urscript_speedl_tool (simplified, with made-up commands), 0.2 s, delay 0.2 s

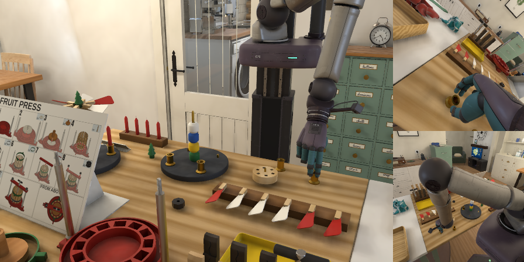R 330 496 941, 0 100 0, -43 0 -90, 30, tips 15 24 125, 24 70 125, 6 70 125, -10 40 66, -22 39 60. Base. Camera 537, -1 36 93, 100 3 0

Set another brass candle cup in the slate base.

speedl(in_tool([-0.002, 0.001, 0.007, 0.00, 0.00, 0.00]), a=5)
rq_move(196)
set_thumb([-0.003, 0.005, -0.002])
set_index([0.002, -0.005, -0.001])
set_middle([0.000, -0.008, -0.001])
set_ring([0.000, 0.000, 0.000])
set_little([0.000, 0.000, 0.000])
set_base([0.000, 0.000, 0.00])
